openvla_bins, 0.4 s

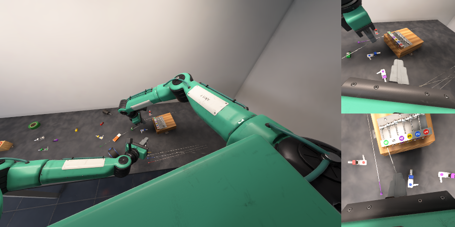R -195 64 831, 33 49 81, 31 75 -58, 0. L -147 159 685, 31 -36 88, 93 28 -22, 0. Base. Head -22 51. Camera 750, 0 -62 -78

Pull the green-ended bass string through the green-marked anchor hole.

129 127 126 126 125 131 1 128 128 128 128 128 128 0 128 128 128 128 128
